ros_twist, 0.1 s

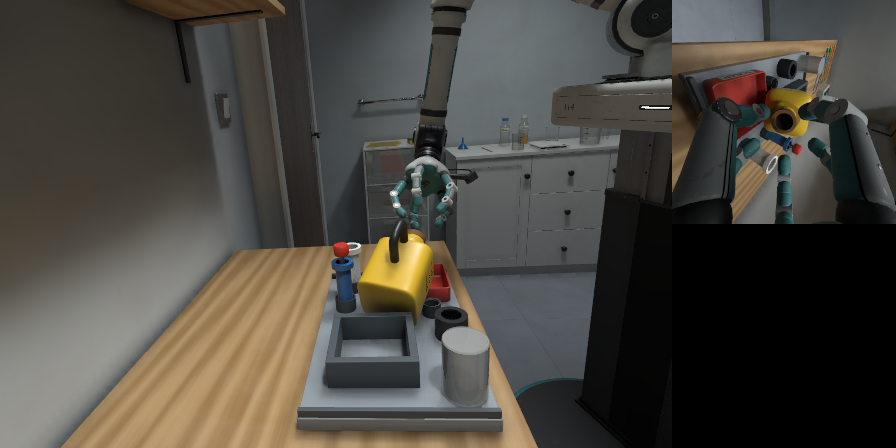R 484 -65 171, 41 74 -53, 81 -2 59, 64, tips 0 -40 147, 38 -12 147, 24 32 147, -23 32 147, -38 -12 146. Camera 803 677 415, -17 -94 -30, -97 21 -9

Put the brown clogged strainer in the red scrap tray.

twist: {linear: {x: 0.008, y: 0.007, z: -0.020}, angular: {x: 0.42, y: 0.04, z: -0.51}}
gripper: {position: 0.064}
thumb: {thumb_x: 0.000, thumb_y: 0.000, thumb_z: 0.000}
index: {index_x: 0.000, index_y: 0.000, index_z: 0.000}
middle: {middle_x: 0.000, middle_y: 0.000, middle_z: 0.000}
ring: {ring_x: 0.000, ring_y: 0.000, ring_z: 0.000}
little: {little_x: 0.000, little_y: 0.000, little_z: 0.000}
